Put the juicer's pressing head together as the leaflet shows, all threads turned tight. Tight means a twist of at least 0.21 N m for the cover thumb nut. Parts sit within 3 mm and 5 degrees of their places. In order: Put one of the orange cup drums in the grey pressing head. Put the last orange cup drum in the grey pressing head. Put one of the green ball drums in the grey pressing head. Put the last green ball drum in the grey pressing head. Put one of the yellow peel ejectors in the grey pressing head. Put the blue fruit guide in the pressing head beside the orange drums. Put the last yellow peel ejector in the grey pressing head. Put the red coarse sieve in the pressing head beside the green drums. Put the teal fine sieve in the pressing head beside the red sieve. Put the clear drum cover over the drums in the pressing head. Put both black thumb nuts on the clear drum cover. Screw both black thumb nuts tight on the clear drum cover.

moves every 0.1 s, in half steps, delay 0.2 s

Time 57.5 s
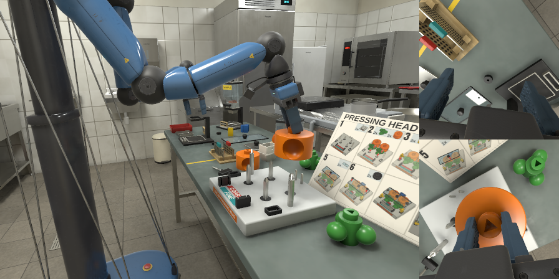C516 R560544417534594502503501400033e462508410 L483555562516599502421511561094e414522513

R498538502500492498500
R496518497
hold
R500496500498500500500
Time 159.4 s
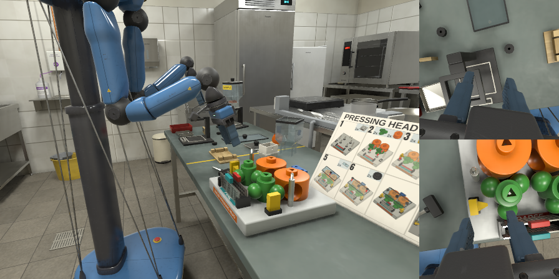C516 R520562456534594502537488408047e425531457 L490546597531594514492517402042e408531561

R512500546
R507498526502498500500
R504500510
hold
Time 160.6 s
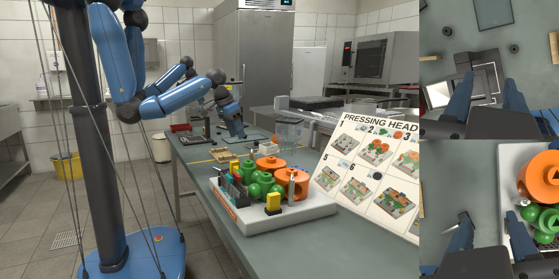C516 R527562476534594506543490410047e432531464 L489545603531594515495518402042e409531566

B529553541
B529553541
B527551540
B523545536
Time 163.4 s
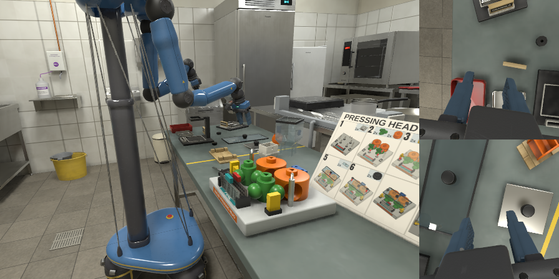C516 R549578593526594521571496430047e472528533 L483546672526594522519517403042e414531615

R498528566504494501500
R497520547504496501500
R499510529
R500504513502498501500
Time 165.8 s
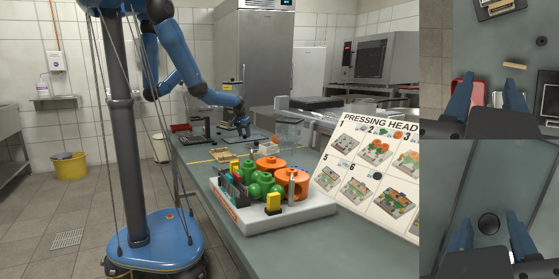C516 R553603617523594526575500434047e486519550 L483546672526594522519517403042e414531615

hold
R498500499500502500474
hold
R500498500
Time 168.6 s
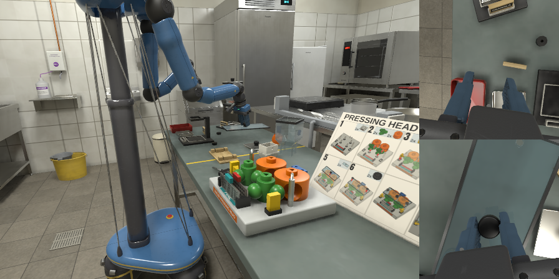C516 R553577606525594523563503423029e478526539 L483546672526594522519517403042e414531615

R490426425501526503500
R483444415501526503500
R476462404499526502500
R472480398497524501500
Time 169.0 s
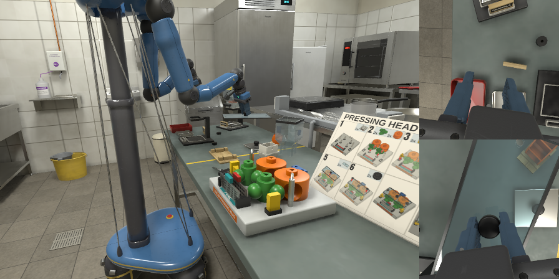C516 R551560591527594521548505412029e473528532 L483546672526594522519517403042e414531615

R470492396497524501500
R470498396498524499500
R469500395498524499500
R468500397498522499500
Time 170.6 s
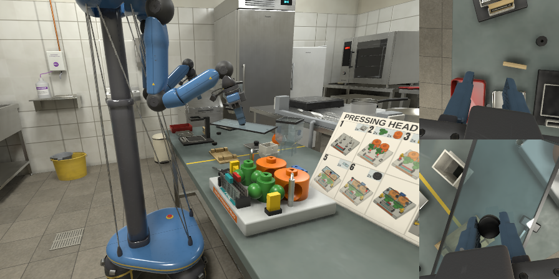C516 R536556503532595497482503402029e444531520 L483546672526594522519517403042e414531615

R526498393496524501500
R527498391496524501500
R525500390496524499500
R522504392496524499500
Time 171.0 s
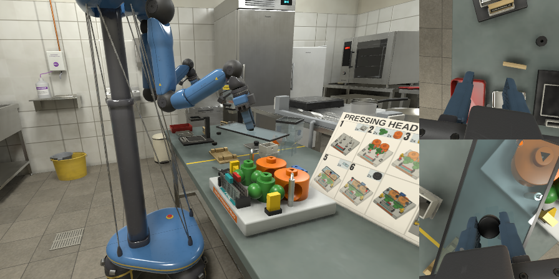C516 R541556480530595490464501407029e456531517 L483546672526594522519517403042e414531615

R518508392496522499500
R513512393498522499500
R509518394498524499500
R504520403499522497500
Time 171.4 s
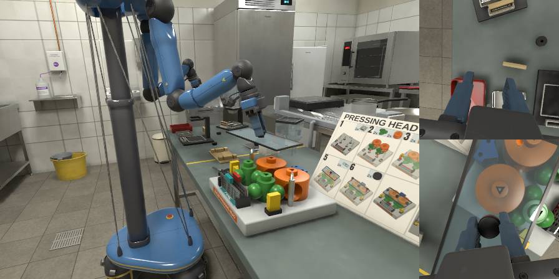C516 R546558454527595482447500415029e470529506 L483546672526594522519517403042e414531615

R499520418499518497500
R498516441499514497500
R498510461498508499500
R498504480498504499500
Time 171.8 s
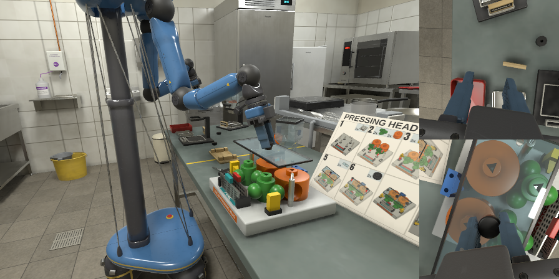C516 R547563434525594478435500424029e474527499 L483546672526594522519517403042e414531615

hold
hold
hold
R499506502
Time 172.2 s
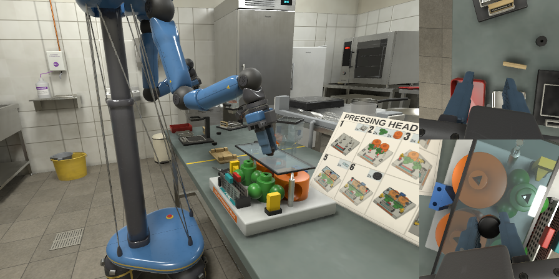C516 R546564431525594477433500426029e475527498 L483546672526594522519517403042e414531615

R499514502
R500516500
R500514500501500498500
R500514500
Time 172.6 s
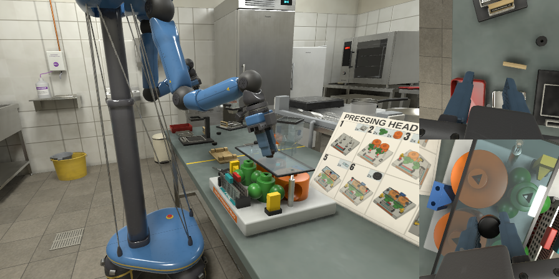C516 R546567431525594477433500426029e474527498 L483546672526594522519517403042e414531615

R500520500
R500516500
R500514500
hold
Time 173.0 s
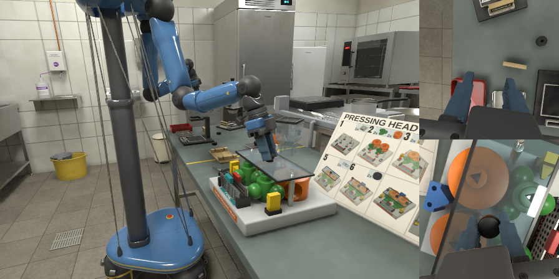C516 R546570431526594477433501426029e474527498 L483546672526594522519517403042e414531615

hold
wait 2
R500502500500500500511
hold
hold
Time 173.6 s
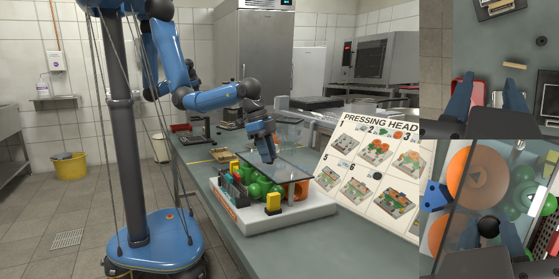C516 R547571431526594477433501426029e474527499 L482546672526594522519517403042e414531615

hold
hold
hold
R497490503
R491470508
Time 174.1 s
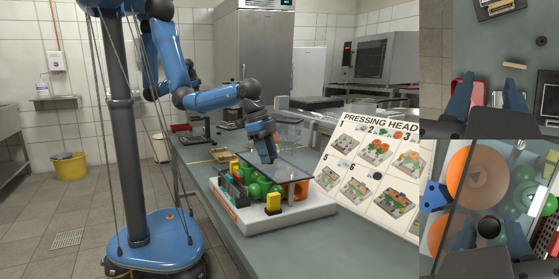C516 R547572431526594477433501426040e474527499 L483546672526594522519517403042e414531615

R484456522499494502508
R482448544497484503500
R480452563496474505500
R481460572496468505500
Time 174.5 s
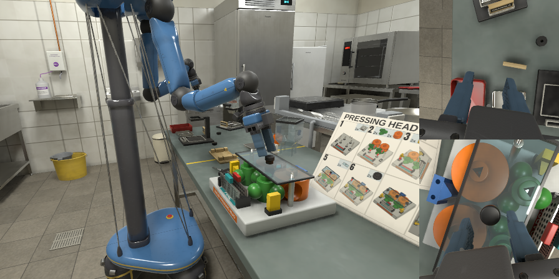C516 R544563436526594478437499422048e471528502 L483546672526594522519517403042e414531615

R482468576494464504500
R482470576494464506500
R482470576494464506500
R482470576494462504500
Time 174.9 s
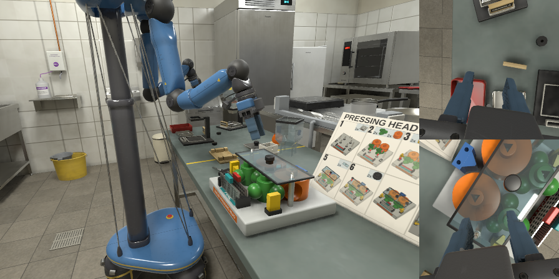C516 R539555452528594480459493409048e465530509 L483546672526594522519517403042e414531615

R484472577494462504500
R484472577492464504500
R481474578492464504500
R481478578495464503500
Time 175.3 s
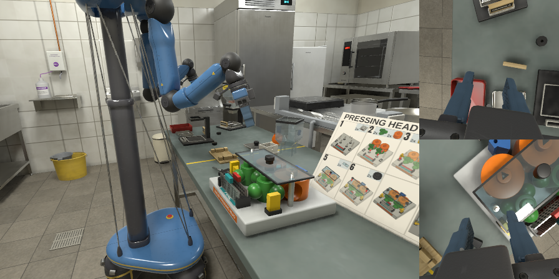C516 R536548469530594483486487402048e458531515 L483546672526594522519517403042e414531615

R483484579497464503500
R483490579497464503500
R483494581497464503500
R482496582497464501500
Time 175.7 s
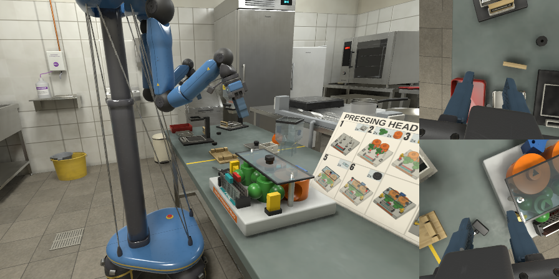C516 R532545487532594488514482403048e450531519 L483546672526594522519517403042e414531615

R480500582497464501500
R480500582498462499500
R483500581500462500500
R483500581499464502500
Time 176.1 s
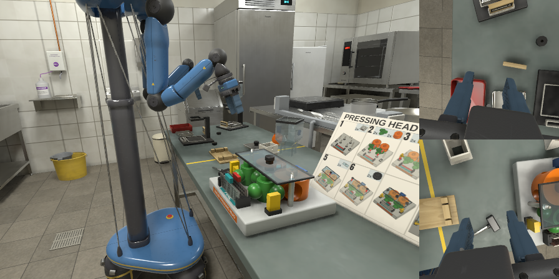C516 R528544503533594493537480409048e443531520 L483546672526594522519517403042e414531615

R483500581499464502500
R483500581500464500500
R480502582500464500500
R480502582500464500500
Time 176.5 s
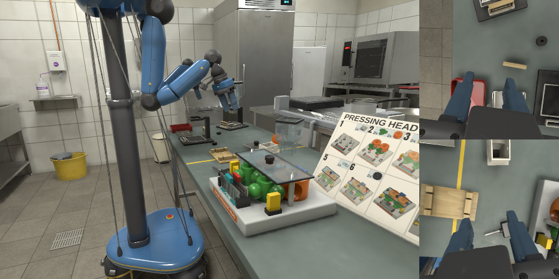C516 R523544523533594502564479426048e435530516 L483546672526594522519517403042e414531615

R481506580500464500500
R482514576497464501500
R483524572495464503500
R484532568492464504500
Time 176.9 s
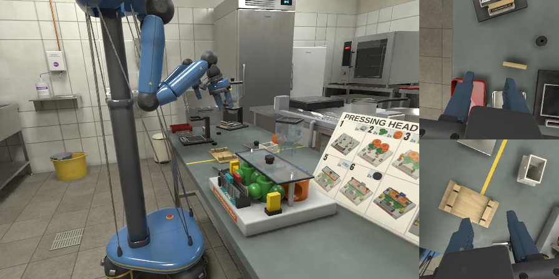C516 R519546540531595509581478446048e435529511 L482546672526594522519517403042e414531615

R484540564491464508500
R482548562489466509500
R484552558489466507500
R484552558489466507500
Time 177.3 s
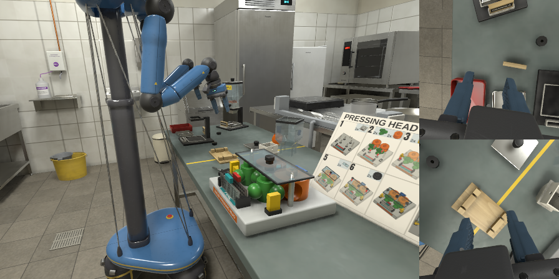C516 R515555555524597509594479472048e440530509 L483546672526594522519517403042e414531615

R484552558489466509500
R484552556491464510500
R484552556491464510500
R482550557491466510500
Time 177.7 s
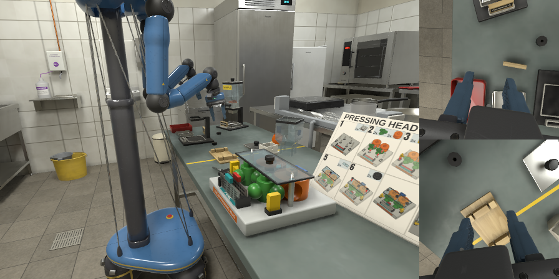C516 R511566567516599506599484500048e446531511 L482546672526594522519517403042e414531615

R482550557493466510500
R482552557494464511500
R485548554494466511500
R487542548494470511500
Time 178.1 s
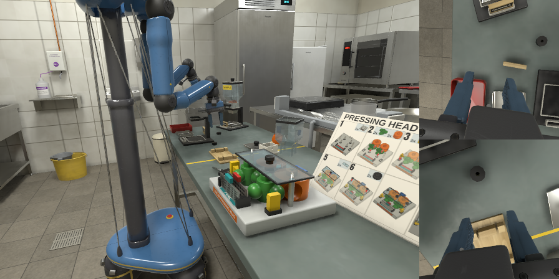C516 R507578580507600503596492527048e453531517 L483546672526594522519517403042e414531615

R488534538497476510500
R491524527498482506500
R495512515499490502500
R498504506
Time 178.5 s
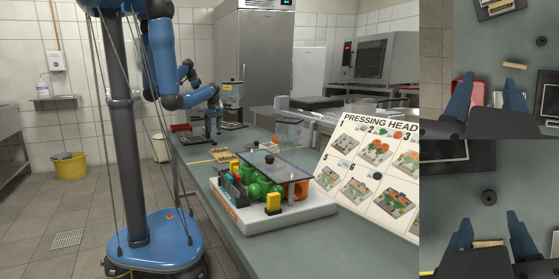C516 R505586589500600500589500545048e458531524 L483546672526594522519517403042e414531615

R500500500502500501500
hold
hold
R500514500
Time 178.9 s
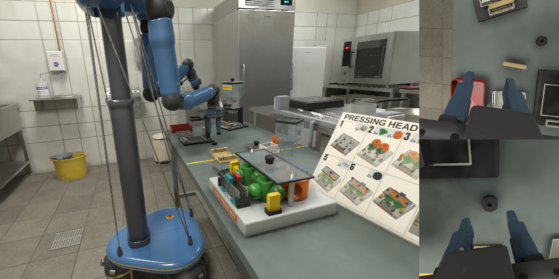C516 R505587589500600500589500546048e458531524 L482546672526594522519517403042e414531615

R500532500
R500550500
R500560500
R501554498
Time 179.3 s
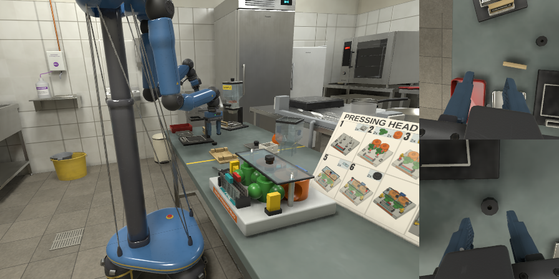C516 R505592589500600500589500546048e458531524 L483546672526594522519517403042e414531615

R501544498
R500534500
R500524500
R500512500
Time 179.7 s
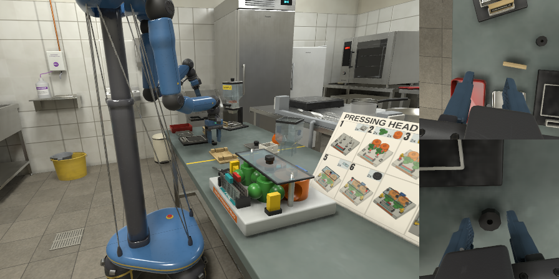C516 R505604589500600500589500546048e459531525 L483546672526594522519517403042e414531615

hold
R498500499
R498500499500500500473
hold
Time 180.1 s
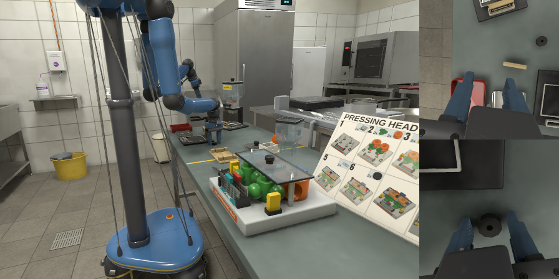C516 R505605589500600500589500546048e459531525 L483546672526594522519517403042e414531615

hold
hold
hold
hold
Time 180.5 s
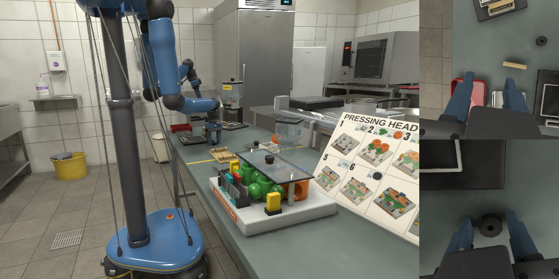C516 R505605589500600500589500546040e459531525 L483546672526594522519517403042e414531615

hold
hold
R501480498 L506506496498494499506
R504458493501502498500 L511514491494488500500
R513446466502512494500 L519524485489478501500
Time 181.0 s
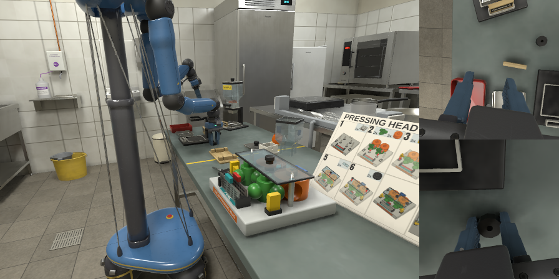C516 R505605589500600500589500546030e459531525 L483546672526594522520517403042e414531615

R525442436503524490500 L525532481487472500500
R530440419504530487500 L529536476487468500500
R533442412505532485500 L529536474487466500500
R535442410505534485500 L529538476487466502500
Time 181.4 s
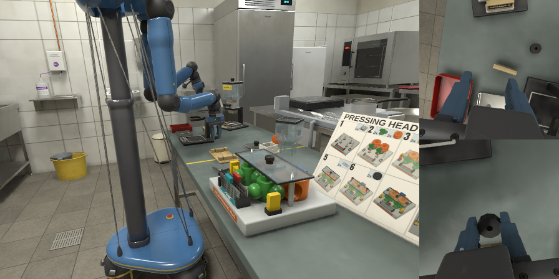C516 R509593580505600502594494535030e455531519 L487553668522596518536509407048e415531616

R535442410507534485500 L528538478487466502500
R534442412507534483500 L530538478487466502500
R534442412509534484500 L531538476489466503500
R535442410509532486500 L529538476489466503500
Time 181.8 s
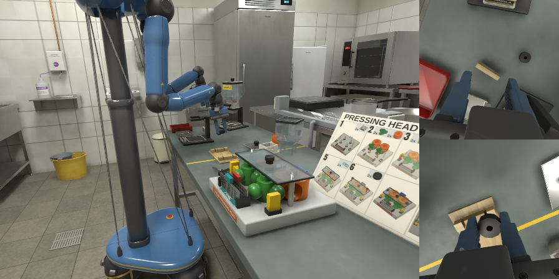C516 R516580560517598505598482510030e444531510 L494561663516598514560501420048e418531619

R535442410508532488500 L529536476489466503500
R533440412507534490500 L531536476491466503500
R533440412507534492500 L531538476491466503500
R533438412504534493500 L530538478491466503500
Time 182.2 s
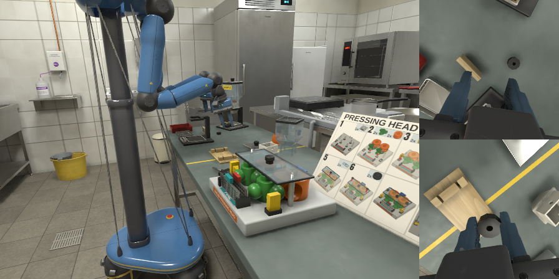C516 R524565539529595507594473481030e433529511 L502571657510599509581497441048e424531622

R533438412501532496500 L530538478491464503500
R530442419501530498500 L529536476492464506500
R525448428499528497500 L529536476492466506500
R517462447498520499500 L526534477492470504500
